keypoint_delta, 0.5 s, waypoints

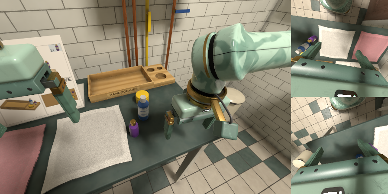R 117 291 179, 0 100 0, -97 0 -26, 110. L -188 173 121, 0 100 0, -97 0 -26, 110. Base. Camera 406, 0 69 73, 100 0 0

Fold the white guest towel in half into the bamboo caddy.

R500500501 L500500500 B553405649
